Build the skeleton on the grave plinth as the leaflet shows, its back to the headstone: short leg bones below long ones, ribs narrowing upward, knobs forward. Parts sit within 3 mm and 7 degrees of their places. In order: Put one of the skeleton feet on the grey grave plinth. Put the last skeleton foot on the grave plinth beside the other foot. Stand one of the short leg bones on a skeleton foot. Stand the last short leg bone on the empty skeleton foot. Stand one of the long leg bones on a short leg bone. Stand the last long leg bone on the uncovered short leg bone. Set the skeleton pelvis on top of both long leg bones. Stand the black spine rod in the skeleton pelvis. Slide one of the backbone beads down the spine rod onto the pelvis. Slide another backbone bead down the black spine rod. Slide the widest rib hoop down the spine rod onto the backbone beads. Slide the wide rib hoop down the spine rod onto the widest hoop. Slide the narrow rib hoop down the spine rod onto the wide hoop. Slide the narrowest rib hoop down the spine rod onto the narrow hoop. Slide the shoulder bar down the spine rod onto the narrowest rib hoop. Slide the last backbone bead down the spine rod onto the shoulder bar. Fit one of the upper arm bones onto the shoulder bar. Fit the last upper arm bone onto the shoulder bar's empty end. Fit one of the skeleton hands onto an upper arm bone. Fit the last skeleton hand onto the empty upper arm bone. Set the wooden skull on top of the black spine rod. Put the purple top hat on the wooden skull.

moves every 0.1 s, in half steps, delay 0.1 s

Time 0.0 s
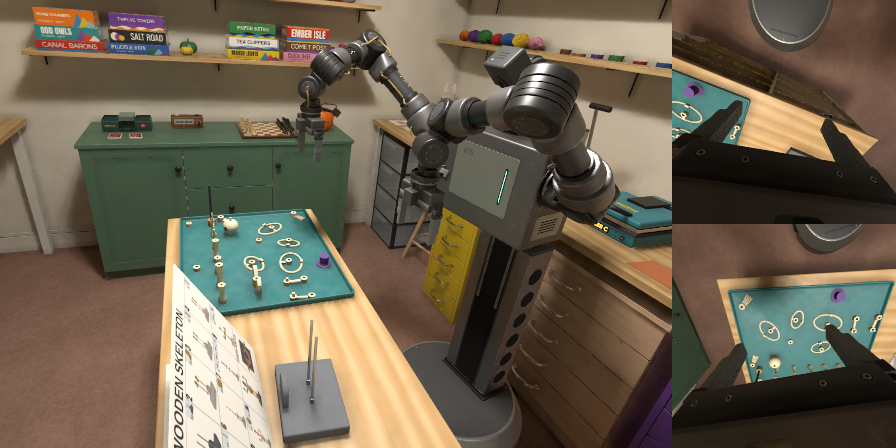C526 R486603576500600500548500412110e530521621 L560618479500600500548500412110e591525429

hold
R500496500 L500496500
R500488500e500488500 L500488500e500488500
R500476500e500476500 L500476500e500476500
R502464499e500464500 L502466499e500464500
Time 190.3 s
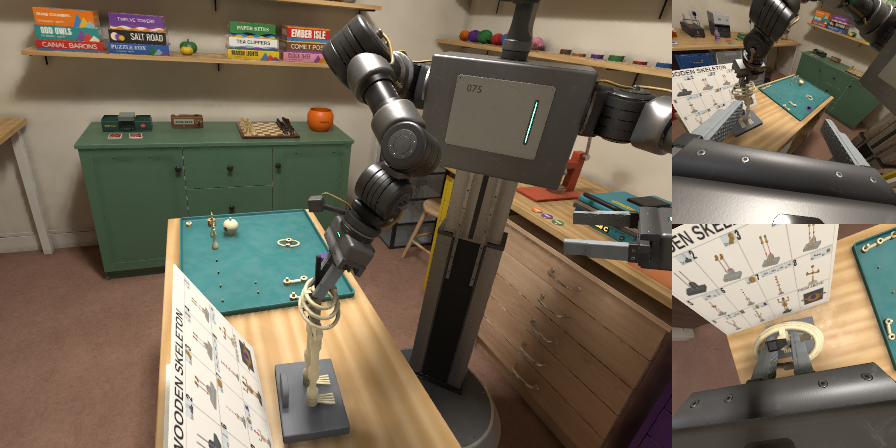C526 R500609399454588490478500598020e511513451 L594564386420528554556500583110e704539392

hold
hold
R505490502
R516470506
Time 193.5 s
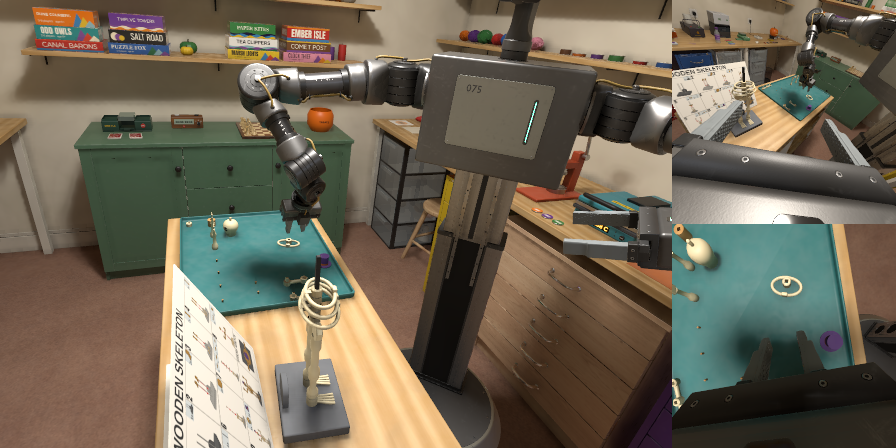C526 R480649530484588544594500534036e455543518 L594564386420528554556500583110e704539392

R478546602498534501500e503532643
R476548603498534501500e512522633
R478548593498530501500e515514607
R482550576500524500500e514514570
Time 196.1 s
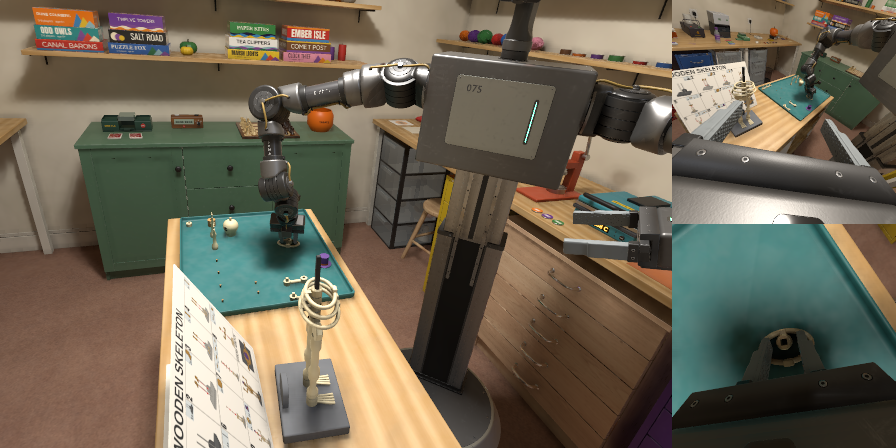C526 R473676561501588547600500499035e458560552 L594564386420528554556500583110e704539392

hold
hold
hold
hold
R502478499
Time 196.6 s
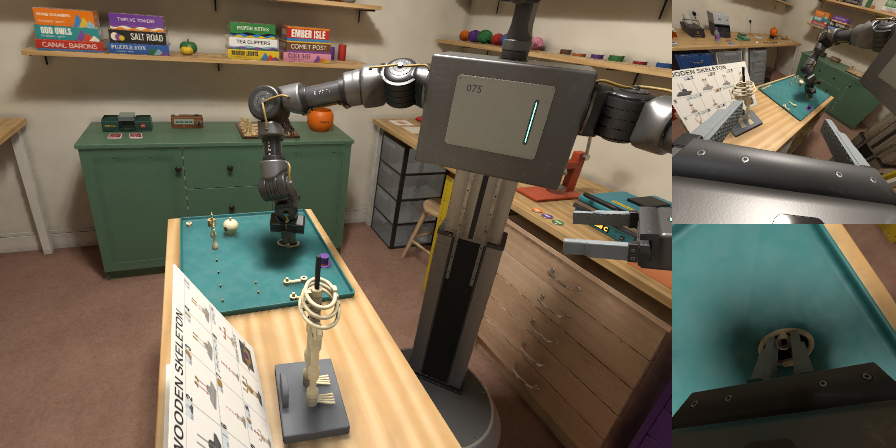C526 R473676561501588547600500499020e458560552 L594564386420528554556500583110e704539392

R503456492500498500500
R512444464500488500500
R523448435500478500500
R530456410500468500500e492508429
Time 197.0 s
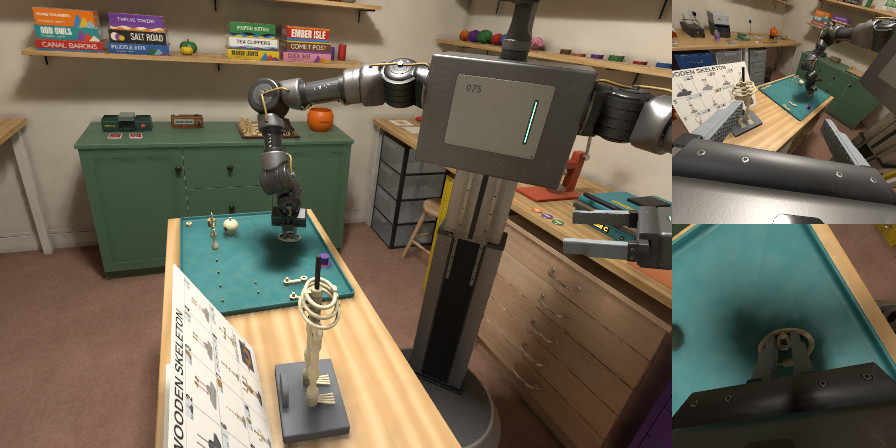C526 R475668556498589546600500504020e457556554 L594564387420528554556500583110e704539392

R532468400502466499500
R532472396502464499500
R535472397502464499500e506510368
R535470397501464502500e513494349
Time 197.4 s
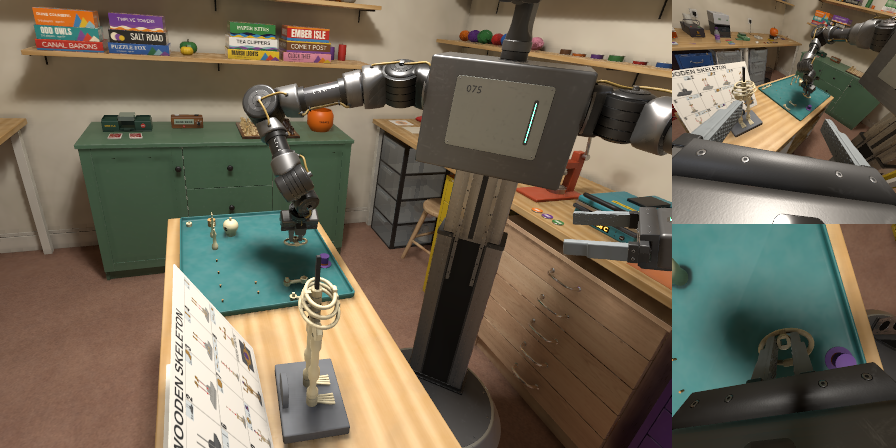C526 R481661536487589545596500528020e456559537 L594564386420528554556499583110e704539392

R534468395501464502500e524482340
R533468397500466500500e535474350
R532464396500464500500e546464354
R530460396500464500500e556452361
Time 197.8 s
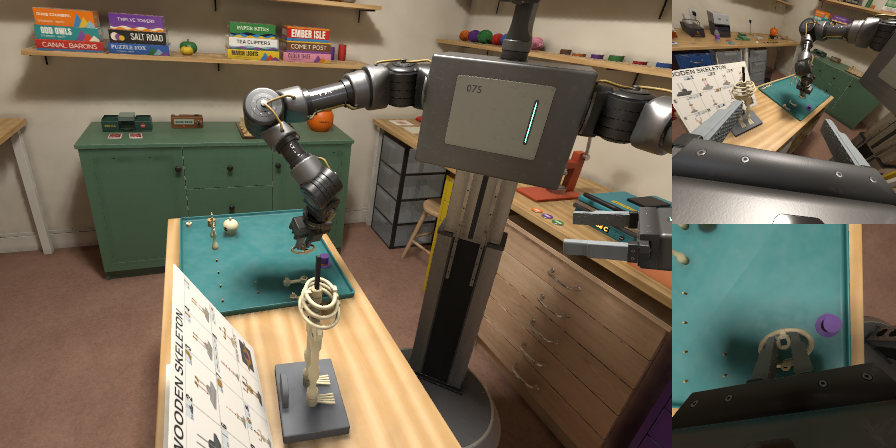C526 R488654514476589540586500552020e460556506 L594564386420528554556500583110e704539392

R527458400502466499500e561450378
R525456401500468500500e556446400
R524452402500468500500e562436408
R522448402500468500500e561436422
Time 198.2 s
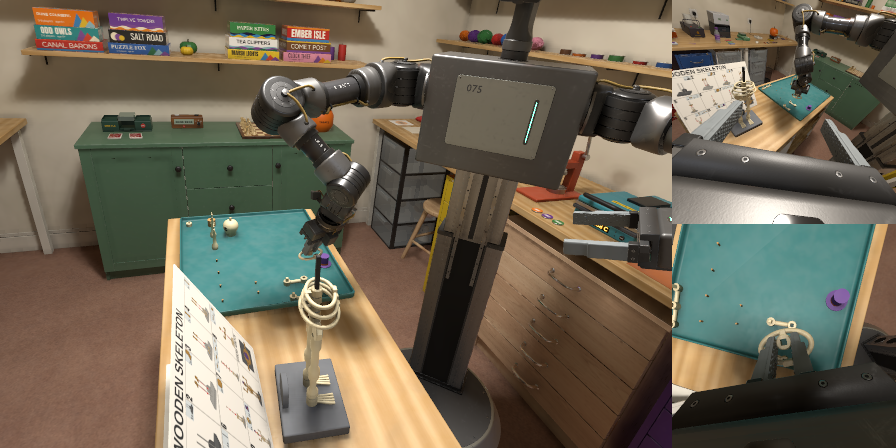C526 R493645493467588533570500571020e472545481 L594564386420528554556500583110e704539392

R520444403500468500500e552438441 Le500502500
R520442403500468500500e553428447
R518438404500468500500e559418451
R515436408500470500500e552424465
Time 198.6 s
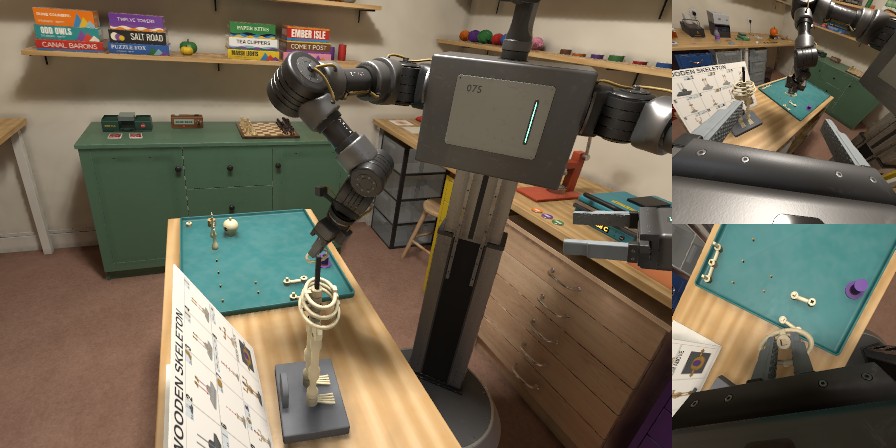C526 R498634473460588525552500585020e484531467 L594564386420528554556500583110e704539392

R515434408500470500500e541432479
R512432411500470500500e535438486
R510430410498470501500e533436491
R509430413498472501500e542428492
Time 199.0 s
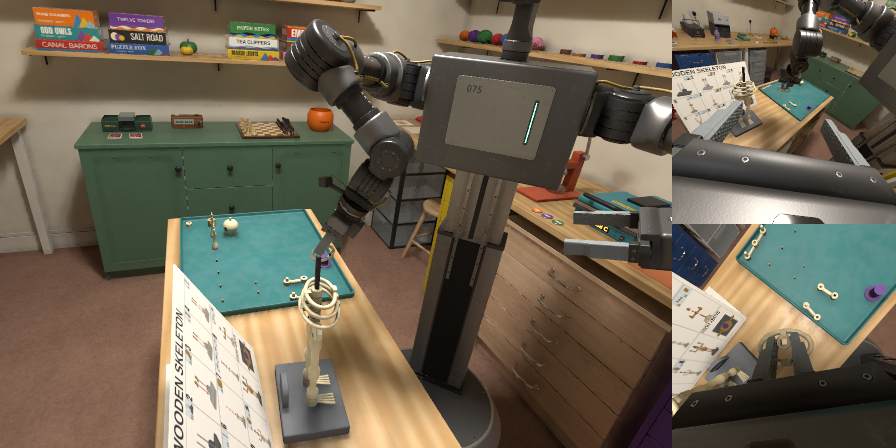C526 R501619454456588516532500595019e493516461 L594564386420527554556500583110e704540392

R510430414500472500500e549424496
R510426410500470500500e546430499
R509428413500472500500e537444503
R509426413500472500500
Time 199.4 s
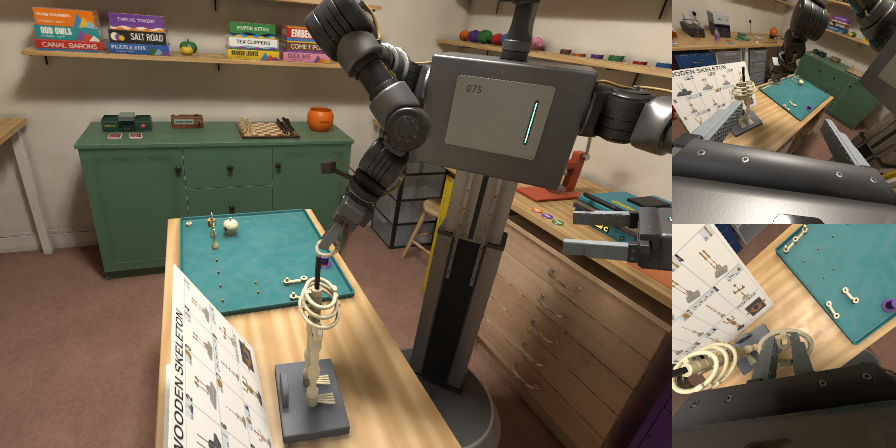C526 R503605436453588506512500599019e502502460 L594564386420527554556500583110e704540392

R508428415498472501500
R510428414498472501500
R510430414498472501500
R510442421500474500500
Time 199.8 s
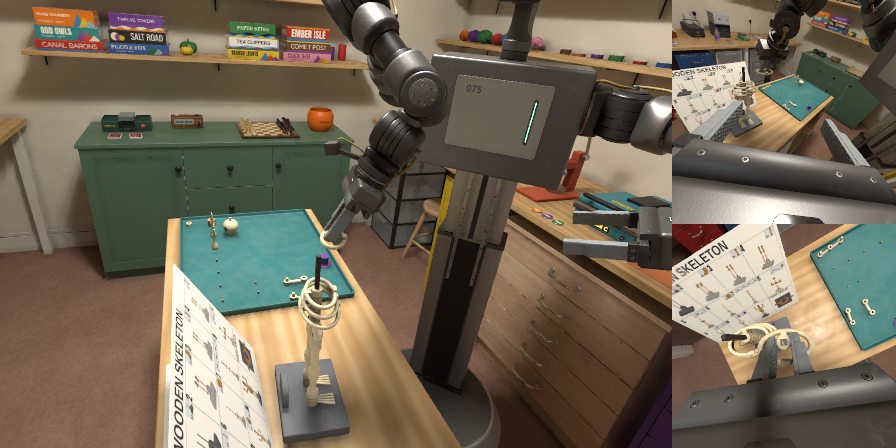C526 R504590418453588497492500600019e509493461 L594564386420528554556500583110e704539392

R508460430500476500500
R504488454500484500500
R501510478
R499516494497498499500
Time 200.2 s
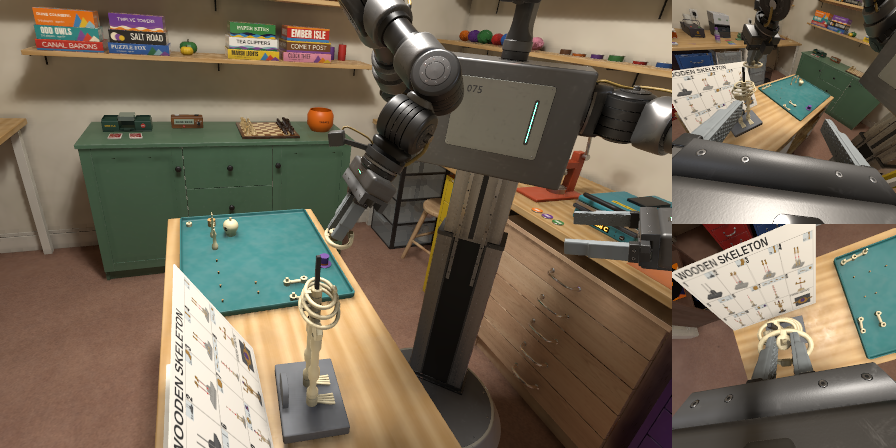C526 R506583405454588490478499598019e515490459 L594564386420527554556500583110e704539392

R499510498
hold
R501502502
hold
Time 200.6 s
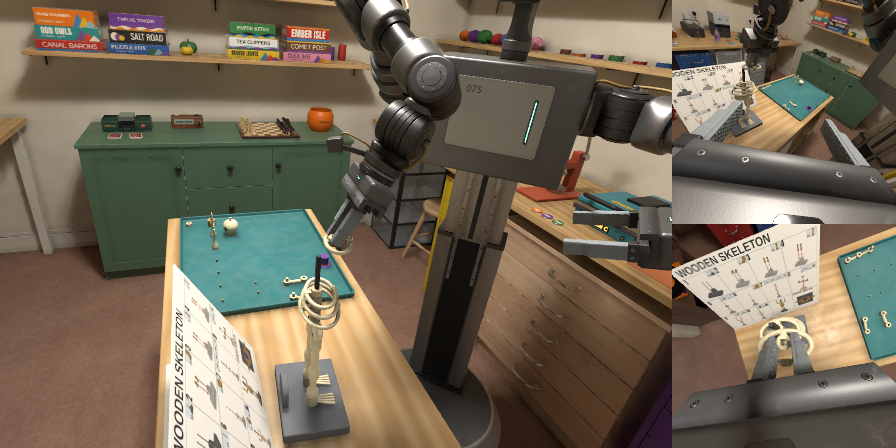C526 R506585405455588489478500597019e514492459 L594564386420528554556500583110e704539392

hold
hold
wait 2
R489500490500496500500
R478500479501492502500
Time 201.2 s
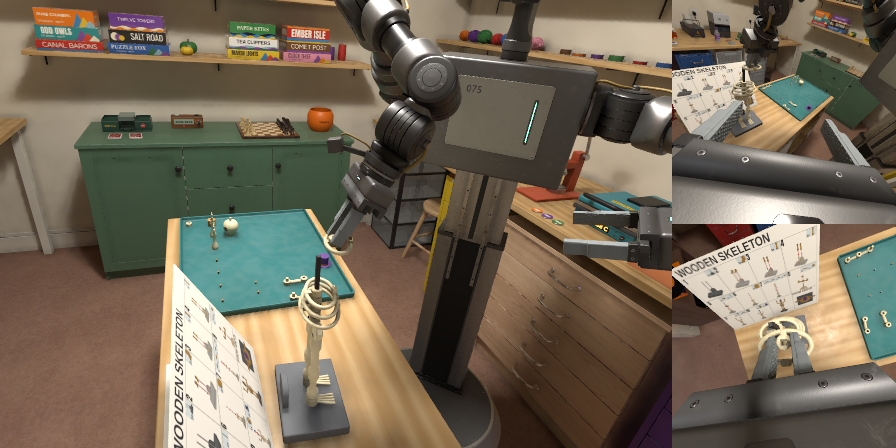C526 R506585405455588489478500597019e514492459 L594564386420528554556500583110e704539392

R468502473500490500500
R470506472500490500500
R479510483
R490516493
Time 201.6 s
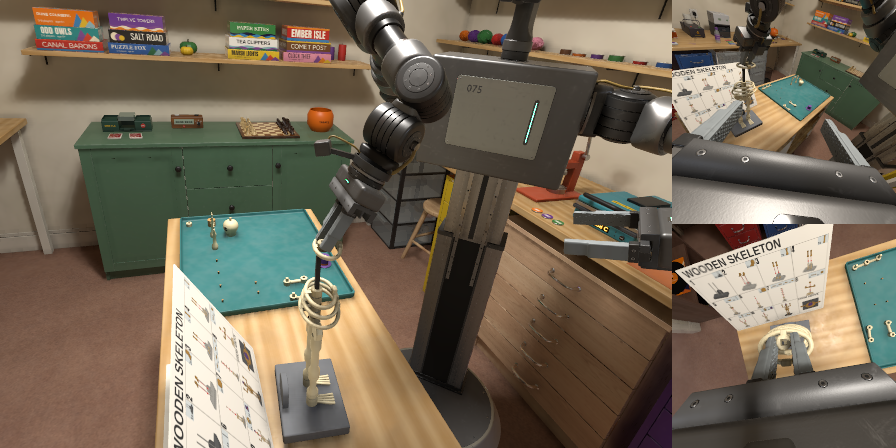C526 R501586400455588487472500596019e513494458 L594564386420528554556500583110e704539392

R499514498
R502512499
hold
hold
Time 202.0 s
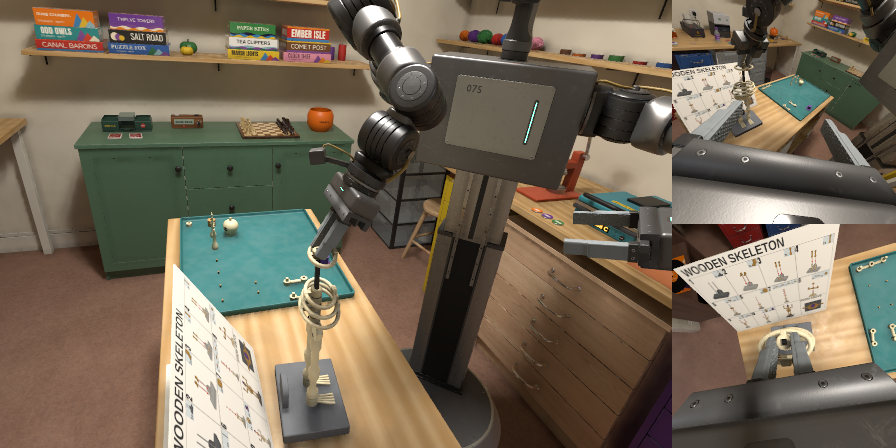C526 R499589399455588487471500596019e512496457 L594564386420528554556500583110e704539392

hold
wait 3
R501500502
hold
hold
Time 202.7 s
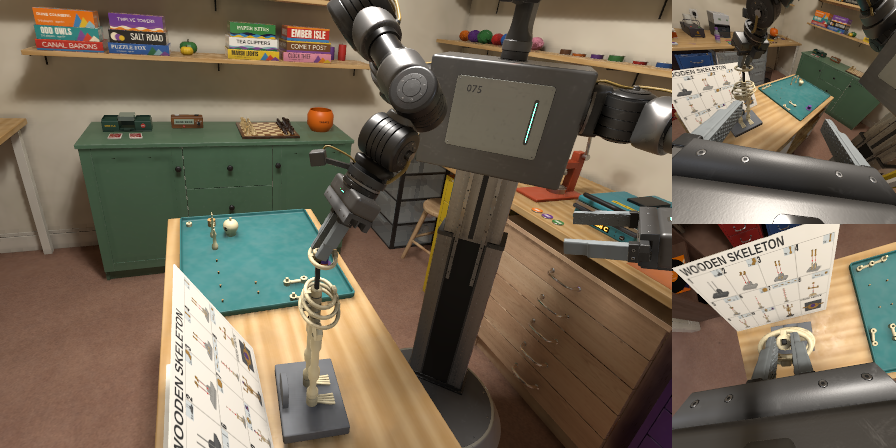C526 R500589399455588486471500596019e512496457 L594564386420528554556500583110e704539392

hold
R500522500500498500500e489522494
R501546502e480544489
R499564503
R497562499
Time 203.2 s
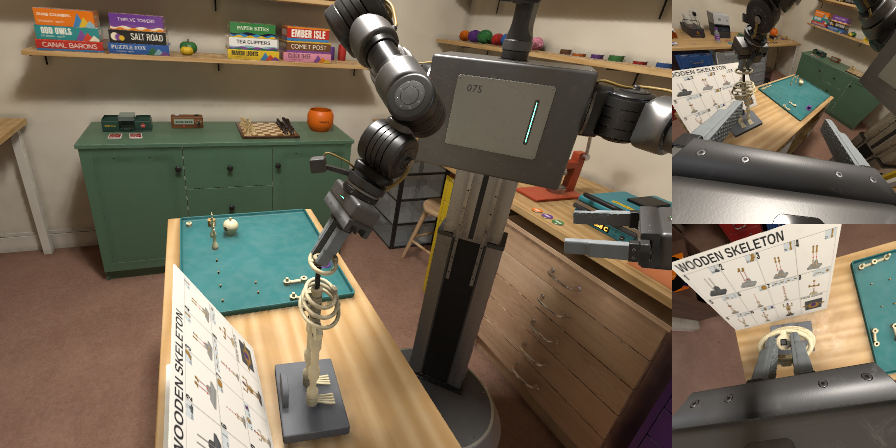C526 R500594399455588486470500595019e510501456 L594564386420527554556500583110e704539392

R500546500
R503530501
hold
R501504502
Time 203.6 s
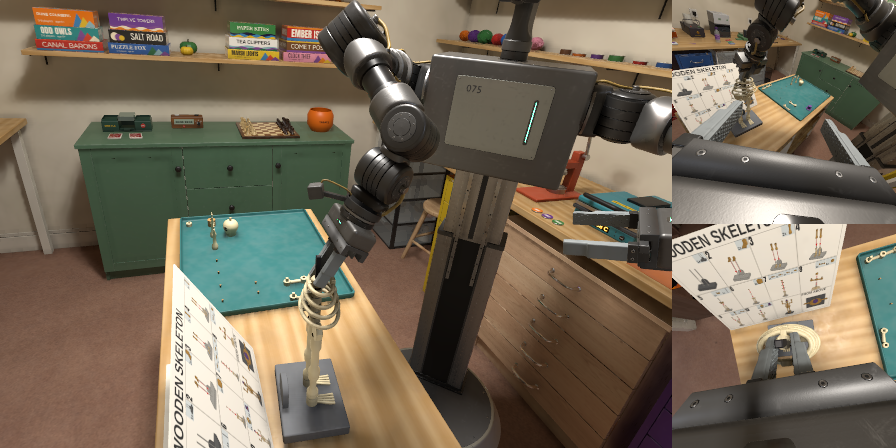C526 R500604399455588486470500595019e509508454 L594564386420528554556499583110e704539392

hold
hold
hold
R500500500500500500510
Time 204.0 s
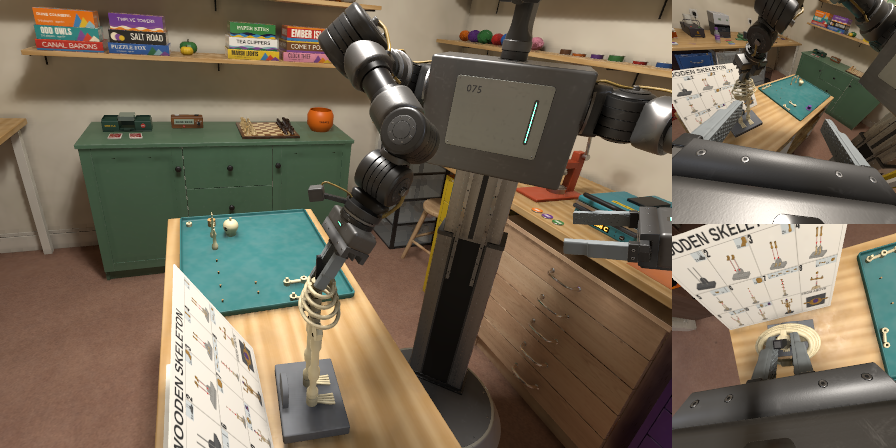C526 R500604399455588486470500595019e509508454 L594564386420528554556500583110e704539392

R501498502500500500509
hold
hold
R500498500
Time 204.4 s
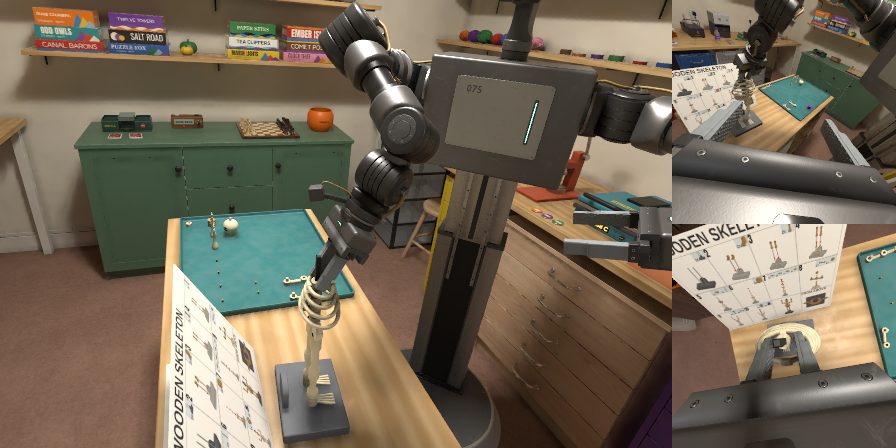C526 R500604399455588486470500595029e509508454 L594564386420528554556500583110e704539392

R508480503
R516454506
R516422506
R505406506
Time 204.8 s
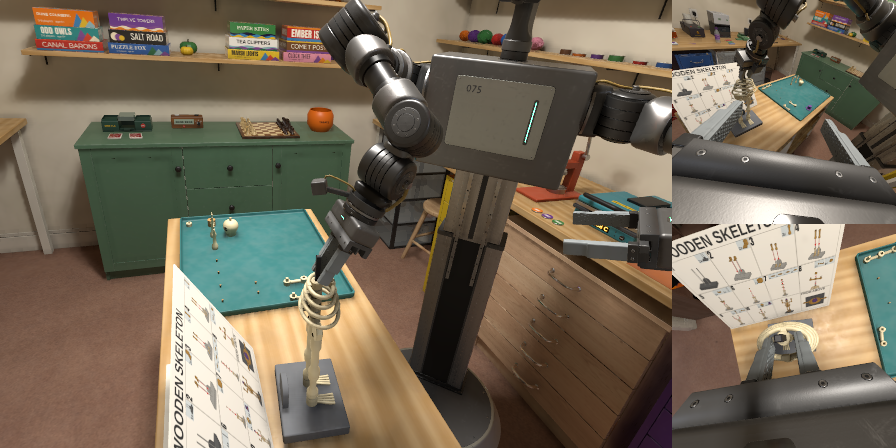C526 R501600400455588486470500595028e510505455 L594564386420528554556499583110e704539392

R479430522501498497500
R454474543502498495500e451468542
R433520556502498495500e430492545
R428548563501498493500e421514544
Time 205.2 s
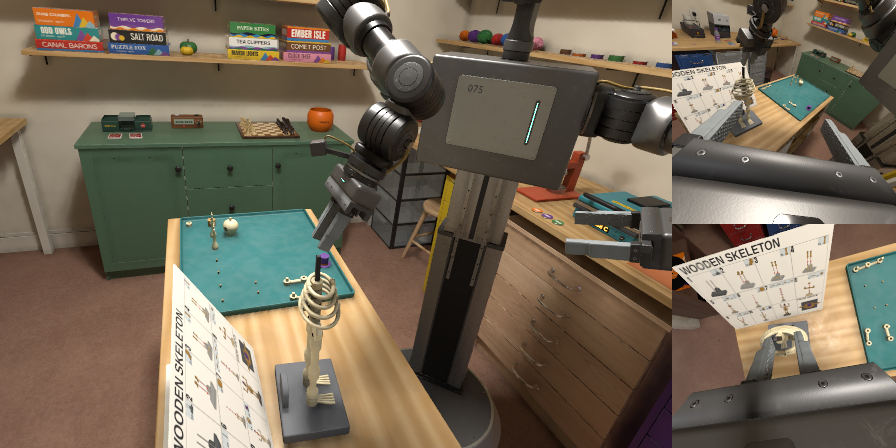C526 R498586404457589486469500595028e505495462 L595564386420527554556500583110e704539392

R427562566503498492500e409536550
R429562567503496492494e405548556
R429562567504496494500e406560560
R429560567502498495500e413560566
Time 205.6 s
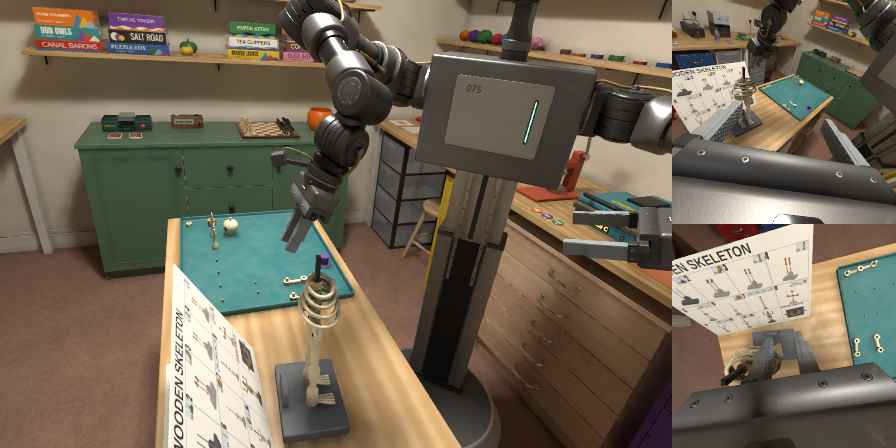C526 R483598418461591487467500594028e487501472 L594564386420528554556500583110e704539392

R428562568502498495500e419566569
R427562566501498493500e426564575
R427562566503498492500e436558577
R427560566502496495500e442562581
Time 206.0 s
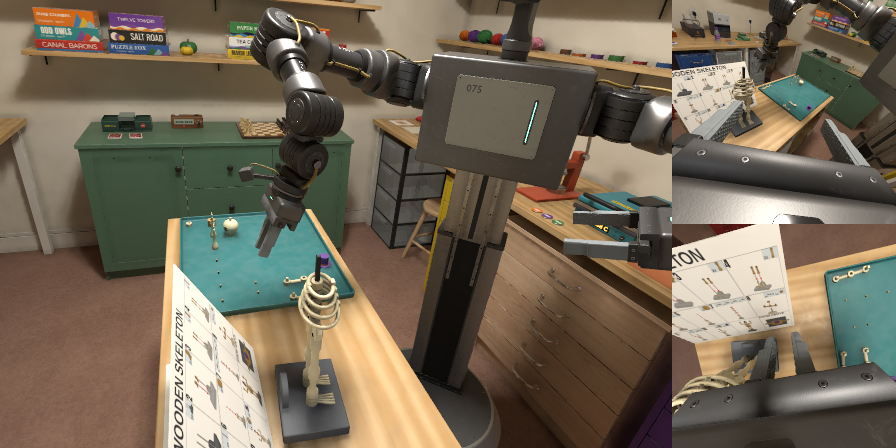C526 R468611431466593488465500594022e470514486 L594564386420528554556500583110e704539392

R429560567502496495500e450558584
R428560568502498495500e456562588
R429560567501498493500
R428560568503498492500
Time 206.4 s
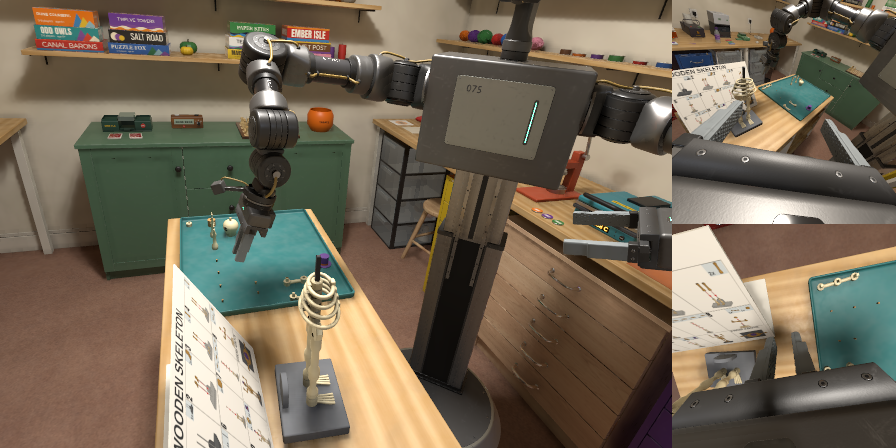C526 R453623445470595489463500593022e459527503 L594564386420528554556500583110e704540392

R427560566504496494500
R429560565502496495500
R429560565502498495500e491544557
R429560567502498495500e493544552
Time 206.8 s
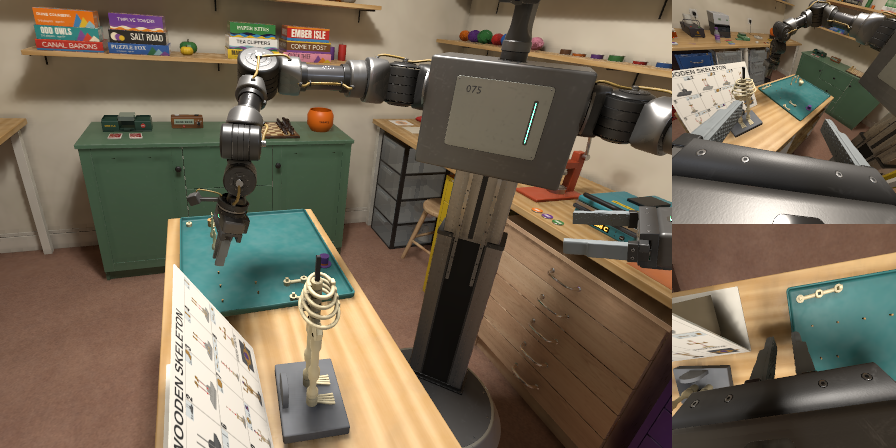C526 R438636459475596490461500592022e455535517 L594564386420528554556500583110e704540392

R429560567502498495500e496536535
R429560565502496495500e500528524
R429562567502496495500
R432560564502498495500
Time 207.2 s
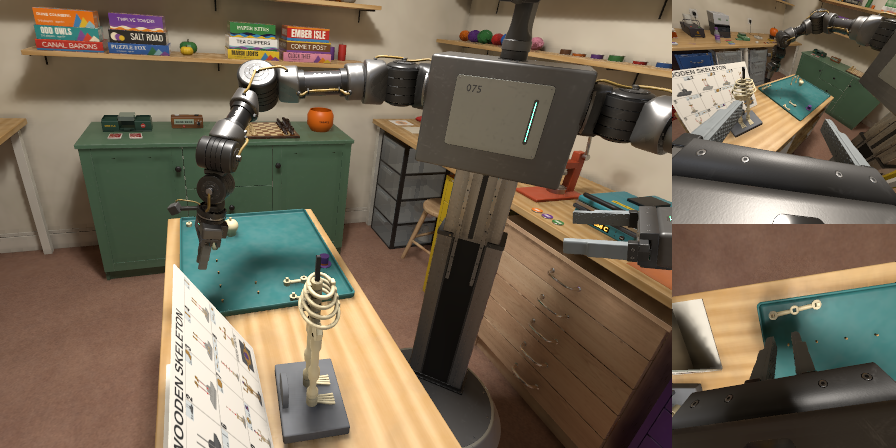C526 R423649473480598492459499591022e454543524 L594564386420528554556500583110e704539392

R441560555502498495500
R455558542
R473548523
R489534509500500500500
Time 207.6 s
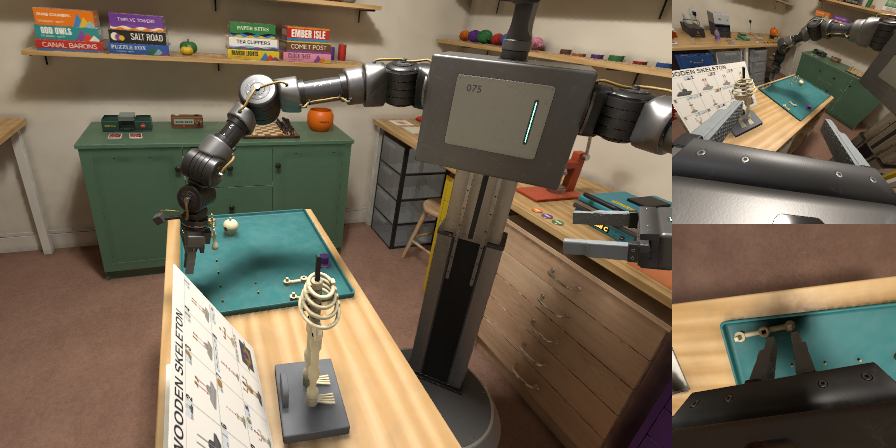C526 R411662484484598493458500591022e455552523 L594564386420528554556500583110e704539392

R498518501
R501508502
R500502500
R500502500
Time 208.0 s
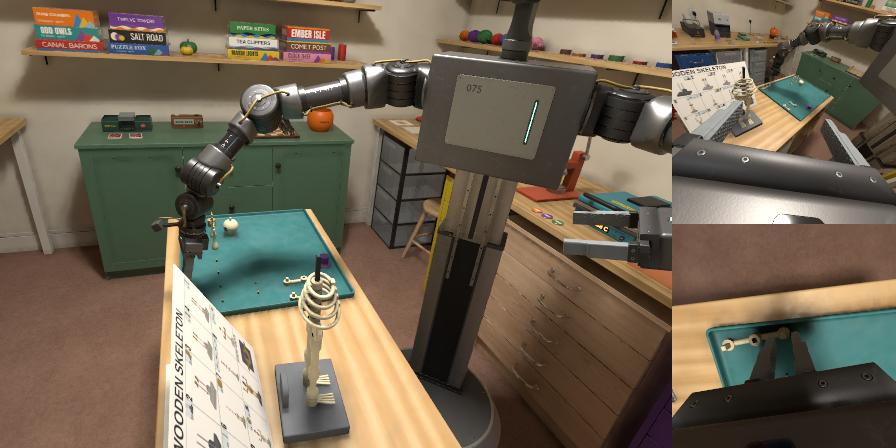C526 R409667486484598493458500591022e457556521 L594564386420528554556500583110e704539392

hold
hold
hold
R501518497
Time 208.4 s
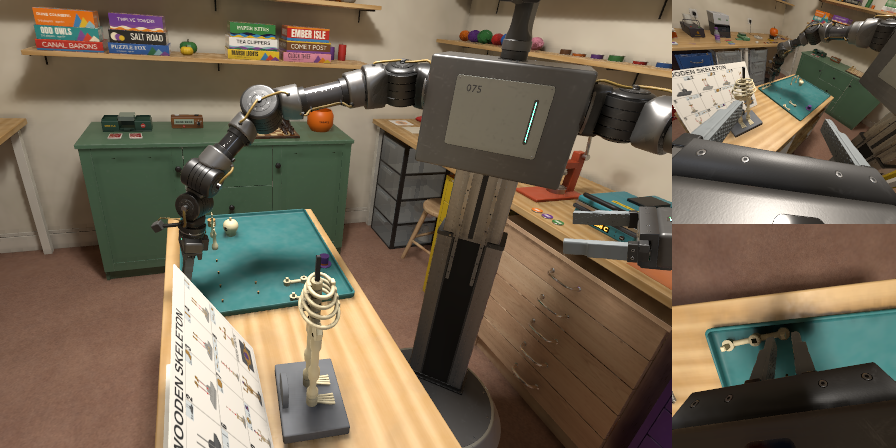C526 R409667486484598493458500591022e457557521 L594564386420528554556500583110e704539392

R501538497499500498500
R501542497
R499530498
R500516500
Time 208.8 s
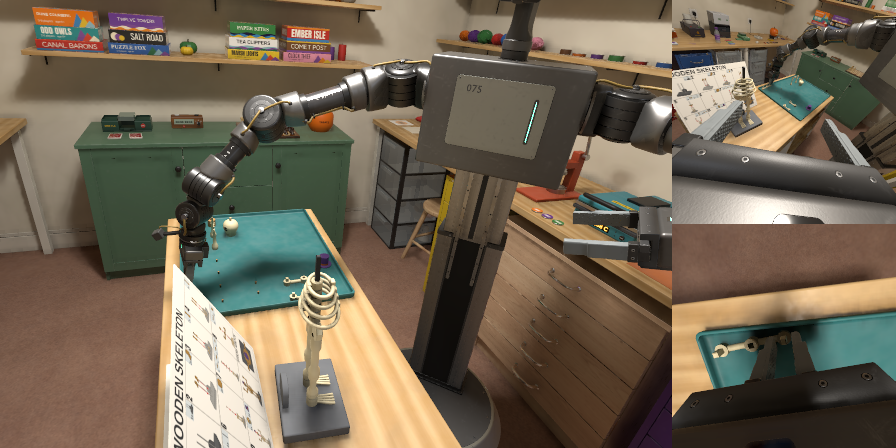C526 R409673485485599492458501591022e459562518 L594564386420528554556500583110e704539392

R501504502
hold
R500498500500500500478
hold
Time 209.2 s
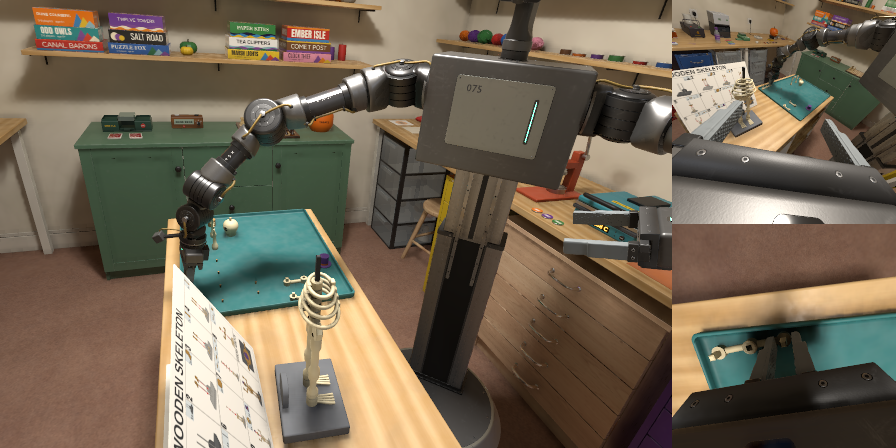C526 R409675485485599492458501591022e460564517 L594564386420528554556500583110e704539392

hold
hold
hold
hold
R502478499
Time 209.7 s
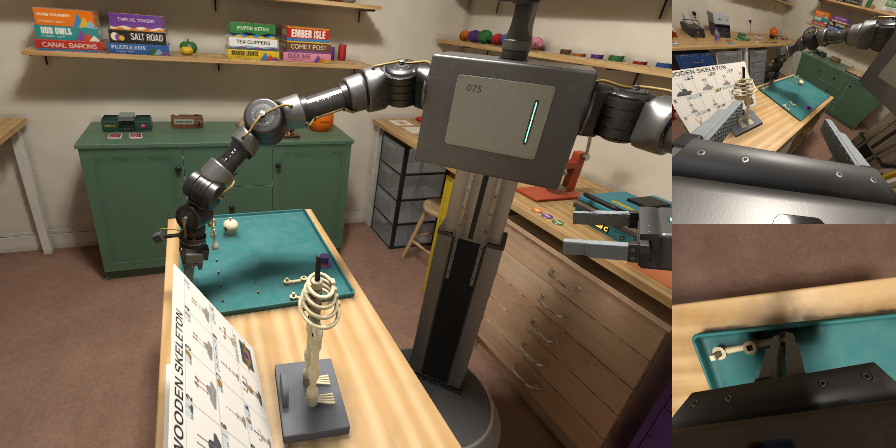C526 R409674485485599492458500591007e460564517 L594564386420528554556500583110e704539392

R503452497
R514426483
R528412465500502500500
R540408451500504500500e485426507
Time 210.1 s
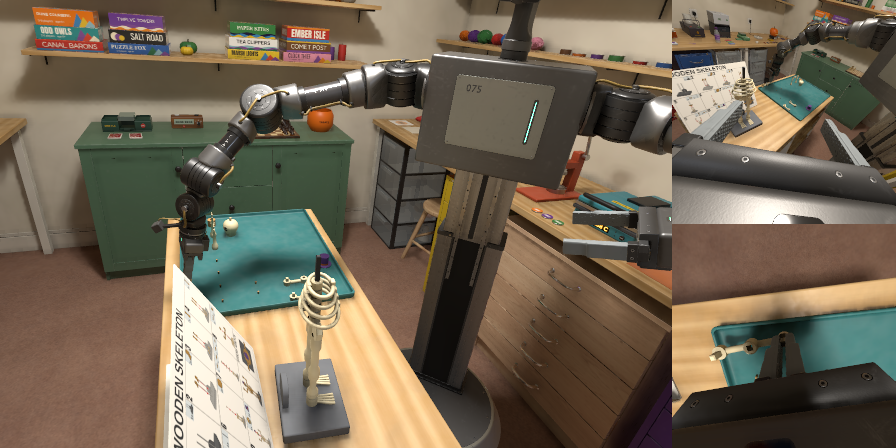C526 R411664483484598492458501591007e457556521 L594564386420528554556500583110e704539392

R546410446502504499500e491438500
R547410444502504499500e495442494
R545412444501504497500
R549414443501504497500
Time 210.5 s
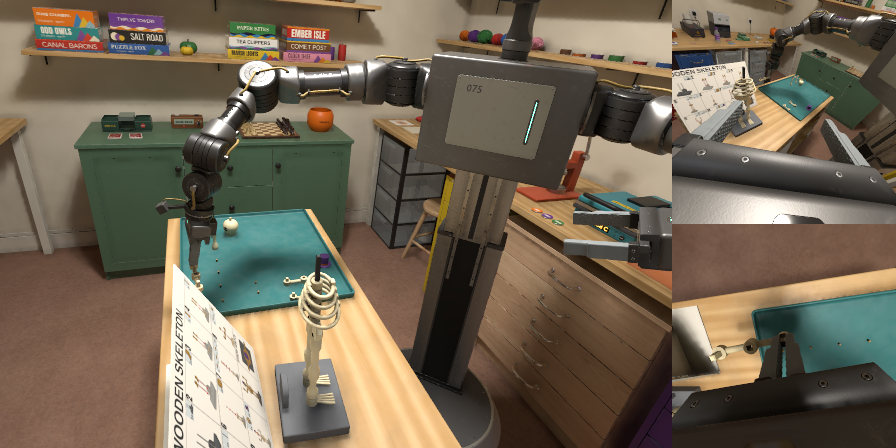C526 R420645472484598493461500592007e454543522 L594564386420527554556499583110e704539392

R553416443500506500500
R557418441500506500500
R561420442
R566426442502504499500
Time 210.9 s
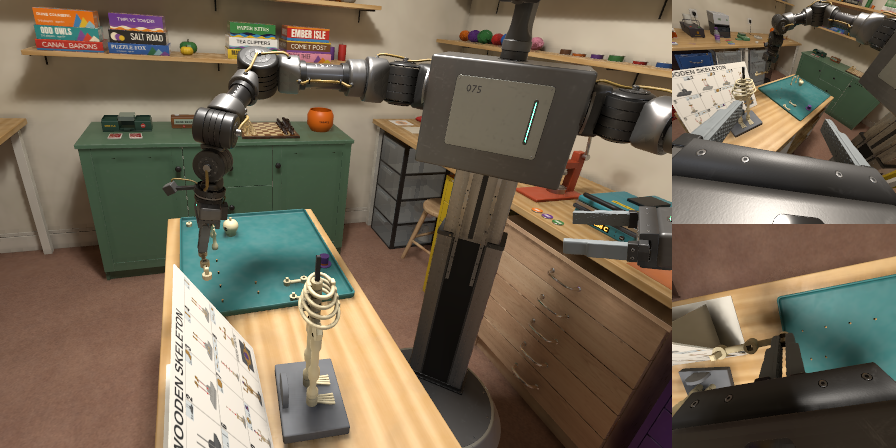C526 R431628460484598493464501593007e455533519 L594564386420528554556500583110e704539392

R570428442502506499500
R573432443
R576436444500504500500e520458447
R578438445500504500500e526446442
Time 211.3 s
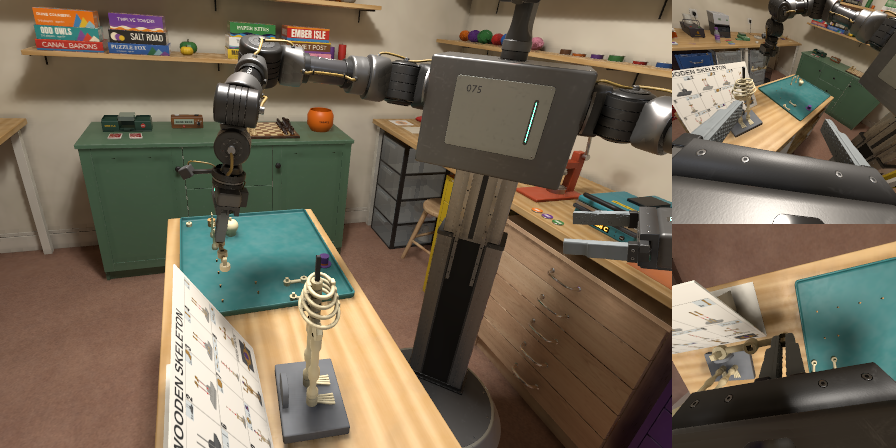C526 R446613448484598494467500594007e457526511 L594564386420528554556500583110e704539392

R580440444499506498500e535436436
R584442442501506497500e541434435
R585444444502504499500e544444436
R585446446500504500500e549444438
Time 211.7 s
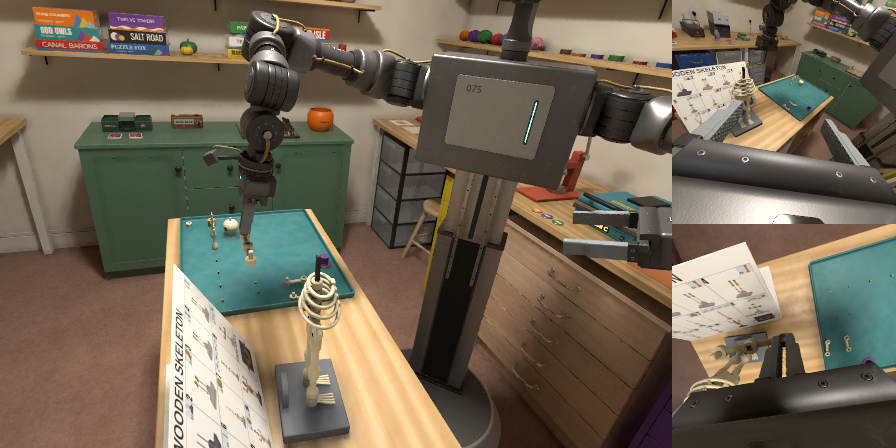C526 R463601436484599495470500596007e464514498 L594564386420528554556500583110e704539392

R585446446500504500500e553448439
R586448448500504500500e559448441
R588448447500504500500e566448442
R585448446499506498500e567456444
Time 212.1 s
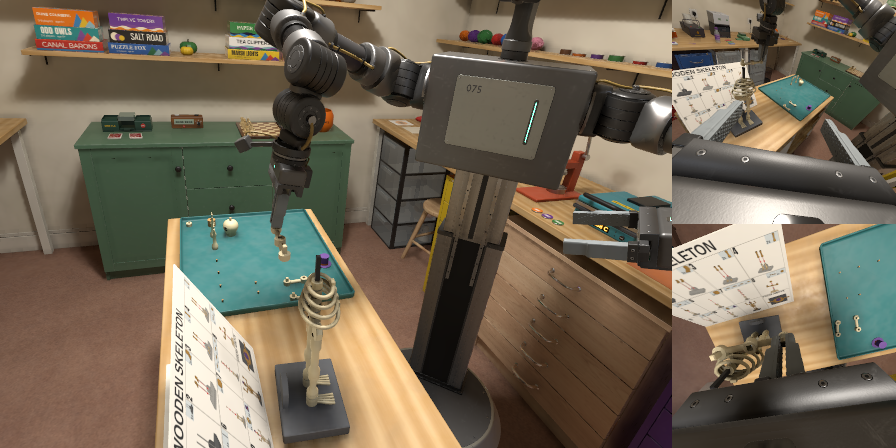C526 R480590425483598495473500596007e475503485 L594564386420528554556500583110e704539392

R584450447e570458446
R579462451500504500500e570462451
R567478459500504500500e562476457
R543500474
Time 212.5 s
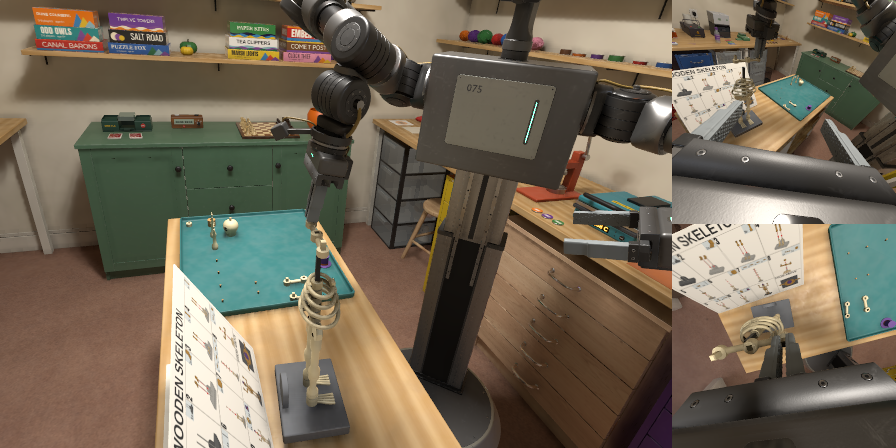C526 R497581415483598496477500597007e489494474 L594564386420527554556500583110e704539392

R518514487
R503518497
R498510501
R501504502
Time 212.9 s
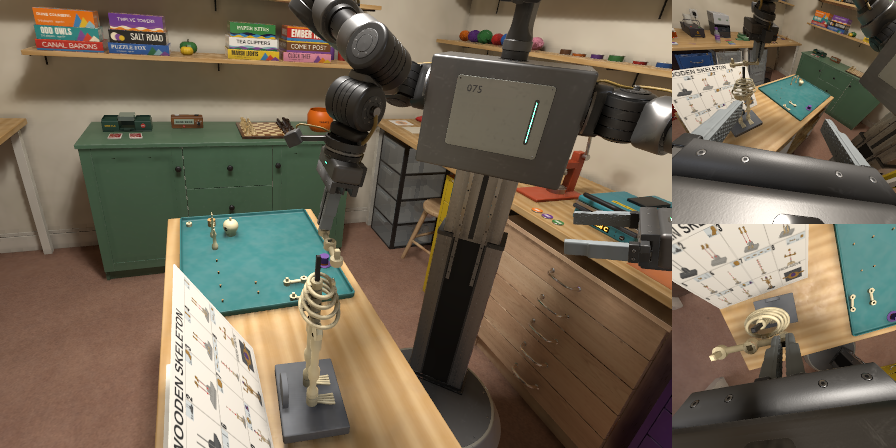C526 R501583412483599496477500597007e494494470 L594564386420528554556500583110e704539392

hold
hold
R500500500
hold
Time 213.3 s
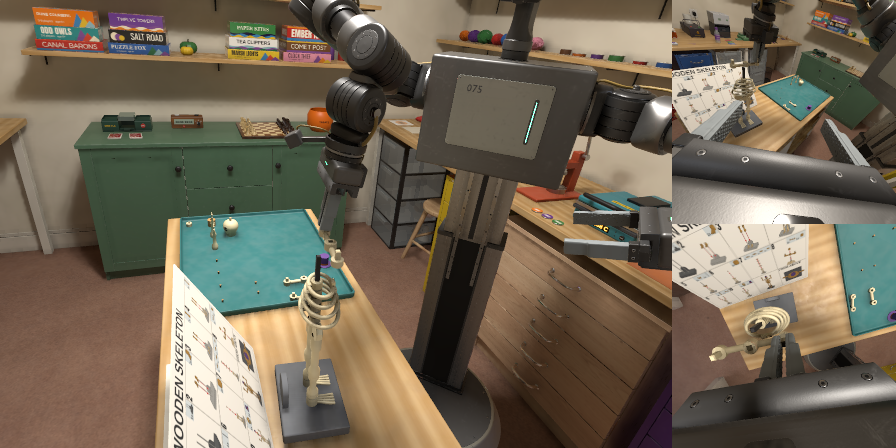C526 R502583412483599496477500597007e494494470 L594564386420527554556500583110e704539392

hold
hold
R484500498
R470504496
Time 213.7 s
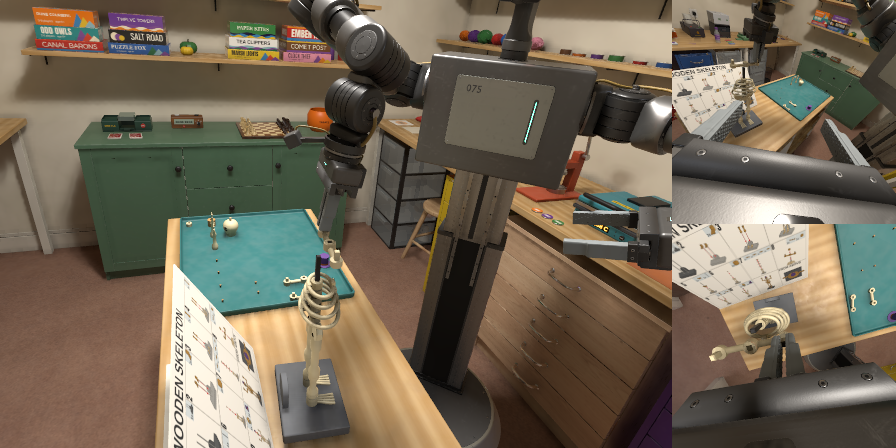C526 R501583412484599496477500597007e494495470 L594564386420528554556500583110e704539392

R472512495500498500500
R486518498
R496518500
R500514500
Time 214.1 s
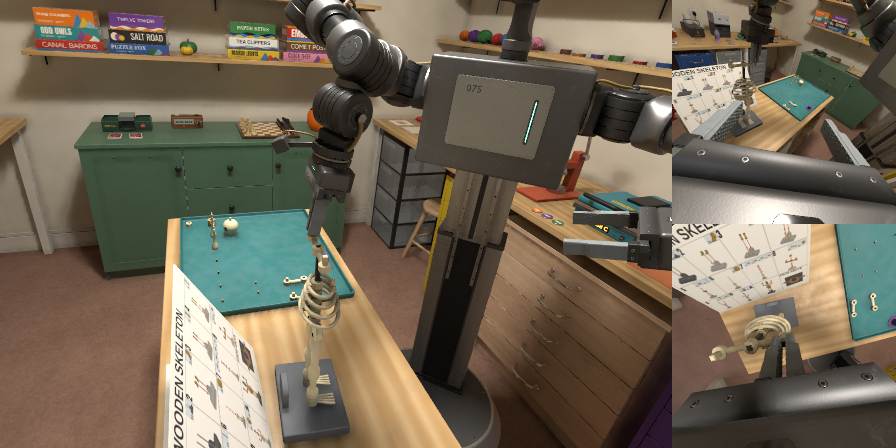C526 R496586411484599496477500597007e492496470 L594564386420528554556500583110e704539392

R500508500
hold
hold
hold
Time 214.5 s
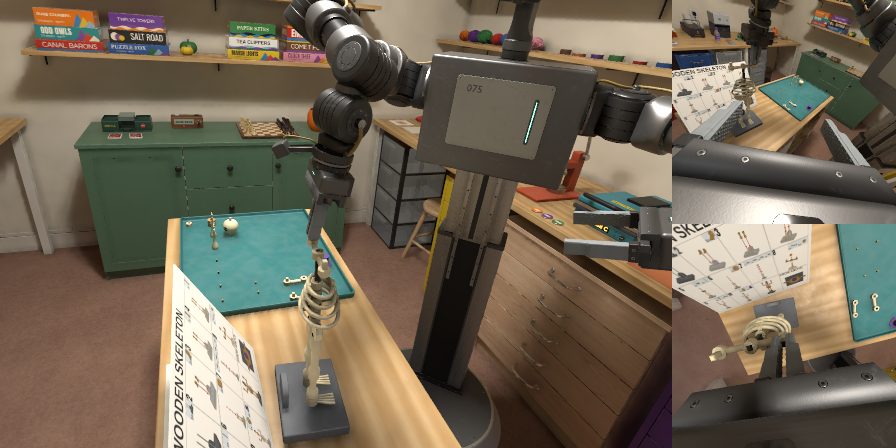C526 R496587411483599496476500597007e492498470 L594564386420527554556500583110e704539392

R501518502
R503536501500502500500
R503546501
R502544499
